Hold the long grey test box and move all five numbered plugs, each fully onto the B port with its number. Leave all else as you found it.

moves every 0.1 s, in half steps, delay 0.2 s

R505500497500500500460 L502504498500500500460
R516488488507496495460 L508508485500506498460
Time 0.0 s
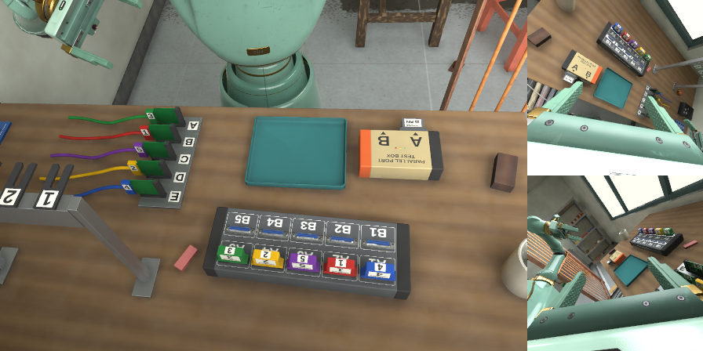C556 R425617404588516455452540422110e349654476 L536601394475580445407464489110e604605441

R532468474516488484460 L517514466501518496460
R544454464521484479479 L524522447501528494464
R550452461523484479500 L525526437501534494500
R550456461525488481500 L522530434499536494500
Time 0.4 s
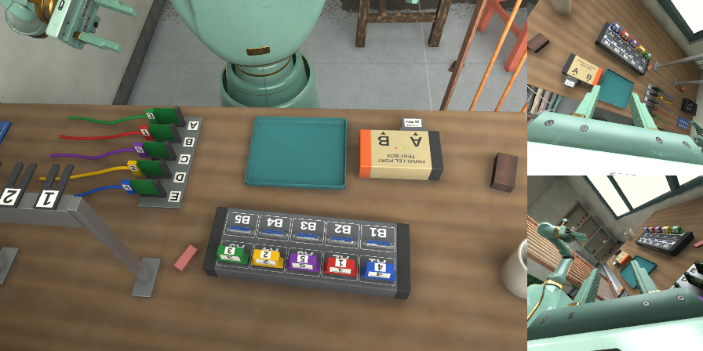C556 R429613401591512461460549423049e347650471 L538603390472581448406466497038e605606441

R548462462522492485500 L520532434497538493500
R548468462522494489500e511480437 L517532436497538493500
R552470459523494491500 L515534438497538493500
R561474452527498496500 L511536439495538495500
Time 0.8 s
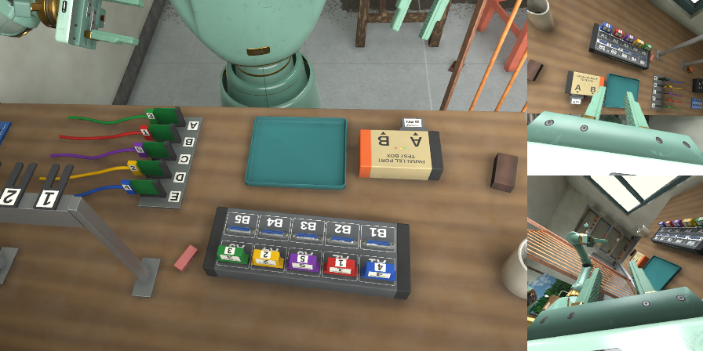C556 R439603393595507471473567431049e345636452 L543610375462582458408471526034e604611439

R572478446530500500500 L507536440492538497500
R585486440533506509500 L504538444492536497500
R595498431536512517500 L502538446492536497500
R602514426534518529500 L498540447492538497500
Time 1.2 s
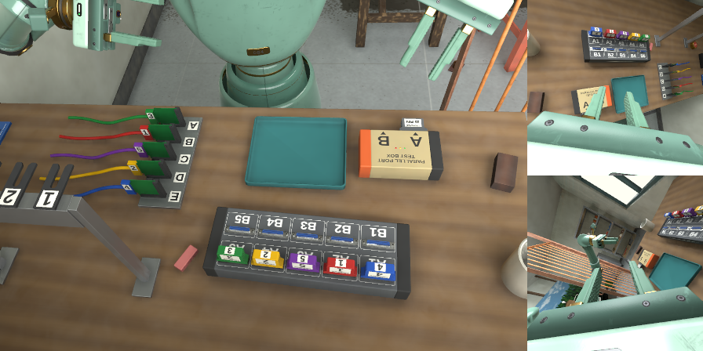C556 R453599383595514473473580447049e354632431 L544617363454582466418476552034e600613433

R600532425531522537500 L495542449490538499500
R594548425526528544500 L493542450490536501500
R588560424521532552500 L490542454490536501500
R580570425514534555500 L488542456490536501500
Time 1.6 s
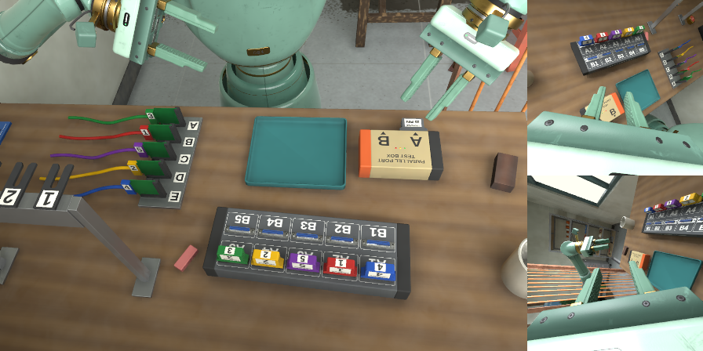C556 R473604367584543466447580471049e373618411 L543625353447581475436480574034e594614426

R573578426508534556500 L486544460488536500500
R563586424502534557500 L481544461488536502500
R555590425496534558500 L479542463488534502500
R548592422488532557500 L479540467488532502500
